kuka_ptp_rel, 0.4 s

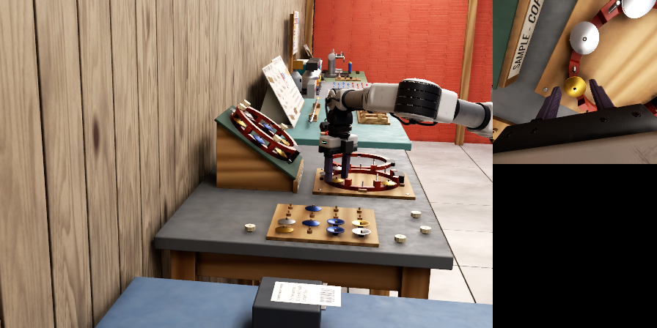R joints -40 105 93 113 78 81 -22, 679 -131 41, 1 0 -100, -75 -66 0, 54. Torso joints 560. Base. Camera 797 1612 490, 8 -97 -23, -100 -9 1

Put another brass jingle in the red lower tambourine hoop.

PTP_REL {A1 -0.32, A2 1.26, A3 -1.87, A4 -0.38, A5 -1.88, A6 1.31, A7 0.45}
GRIP(54.2)
